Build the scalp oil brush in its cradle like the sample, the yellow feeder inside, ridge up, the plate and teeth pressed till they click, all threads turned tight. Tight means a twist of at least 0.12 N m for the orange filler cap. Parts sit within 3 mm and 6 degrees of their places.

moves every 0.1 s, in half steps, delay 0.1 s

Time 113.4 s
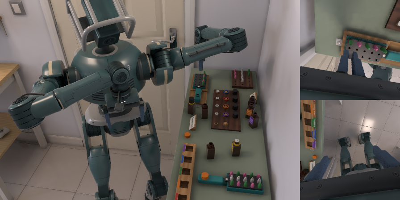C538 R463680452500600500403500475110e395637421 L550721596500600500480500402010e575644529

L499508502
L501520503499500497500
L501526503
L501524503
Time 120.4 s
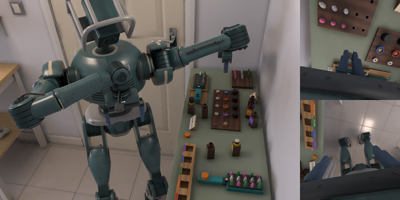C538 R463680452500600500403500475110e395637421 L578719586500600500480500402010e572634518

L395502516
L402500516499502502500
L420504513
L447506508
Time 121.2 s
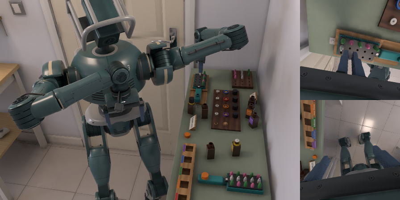C538 R463680452500600500403500475110e395637421 L549721591500600500480500402010e574639525

hold
hold
L500514500
L500528500
L500530500
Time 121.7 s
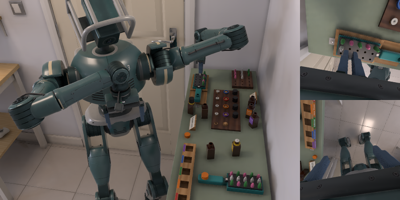C538 R463680452500600500403500475110e395637421 L549722591500600500480500402010e574639526

L500524500501500498500
L500516500
L500512500
L500512500
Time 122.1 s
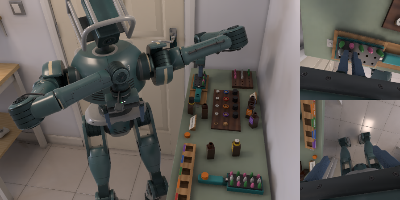C538 R463680452500600500403500475110e395637421 L549727591501600500480500402010e574640528

L500510500
L500506500
hold
hold
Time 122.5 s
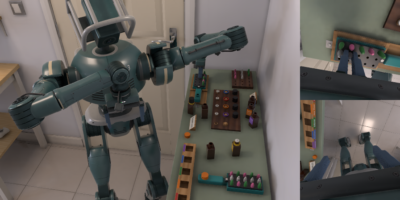C538 R463680452500600500403500475110e395637421 L549729591501600500480500402010e574641528

hold
L500508500
L500516500
L500522500
L500528500
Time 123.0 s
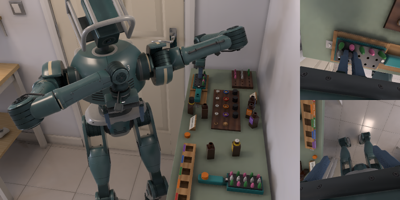C538 R463680452500600500403500475110e395637421 L549729591501600501480501402010e574641529

L500530500
hold
hold
hold
L500514500499500502500
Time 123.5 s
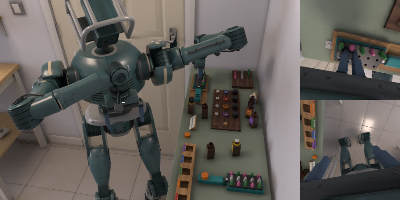C538 R463681452500600500403500475110e395637421 L549730591501600501480501402010e575642529

L500502500499500502510
L500500500499500502504
hold
hold
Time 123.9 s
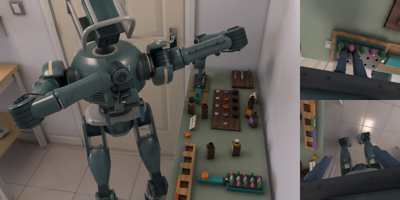C538 R463680452500600500403500475110e395637421 L549730591500600500480500402014e574642529

hold
L500496500
L501490498
L501474498
L505462499
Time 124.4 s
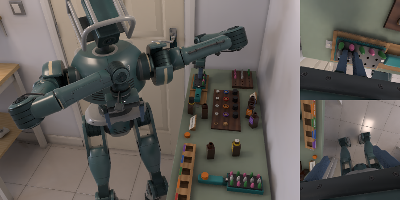C538 R463680452500600500403500475110e395637421 L549729591500600500480500402014e574641528

L532464498
L566474499
L587490498
L599500498500498500505
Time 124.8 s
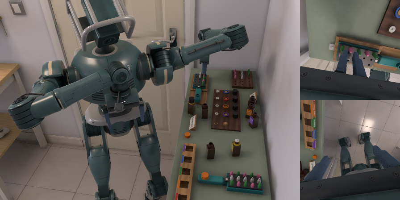C538 R463680452500600500403500475110e395637421 L556722591500600500480500402014e574637524

L603500499
L602500498
L603502496
L602504498
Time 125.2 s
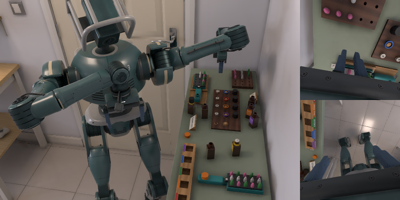C538 R463680452500600500403500475110e395637421 L578722590499600500480500402019e573637521

L603502499499498497500
L594504498
L569516497
L540526498
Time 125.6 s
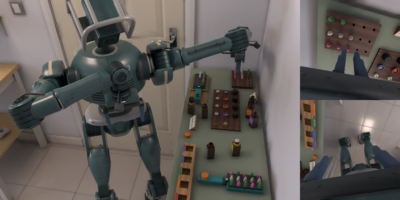C538 R463680452500600500403500475110e395637421 L600722590500600500481500402019e575642524

L518518501
hold
hold
hold
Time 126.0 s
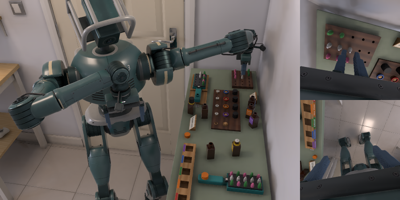C538 R463680452500600500403500475110e395637421 L605726589500600500481500402019e575644526

L500500500
L500506500
L500516500
L500526500
